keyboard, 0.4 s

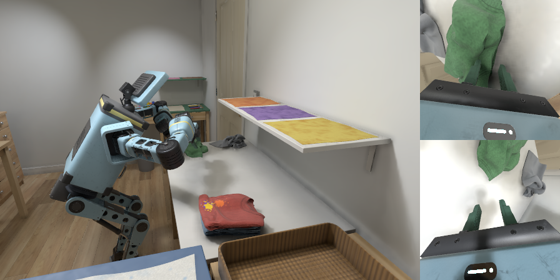R -81 465 1297, 28 82 51, 31 -58 76, 41. L -189 566 1479, 53 82 22, -75 57 -32, 39. Base. Camera 598, 0 33 95, 100 1 0

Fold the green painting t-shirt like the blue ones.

L> d1 f2 w1
